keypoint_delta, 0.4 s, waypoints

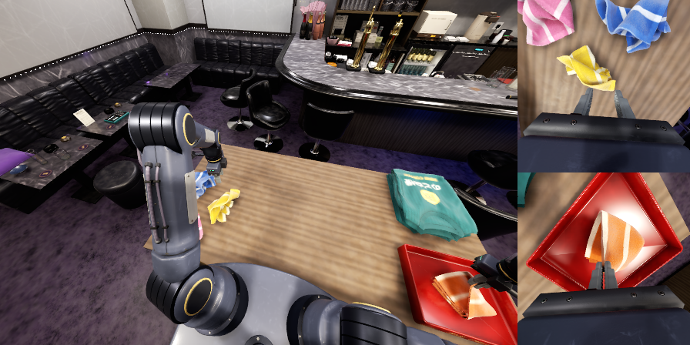R 737 692 92, 6 100 -6, 58 -8 -81, 4. L -182 626 504, 0 100 0, 6 0 100, 40. Base. Camera 819, 0 76 65, 100 0 0

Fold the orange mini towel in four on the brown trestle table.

R511423484486499517487502507 L500500500500500500500500500 B500500500
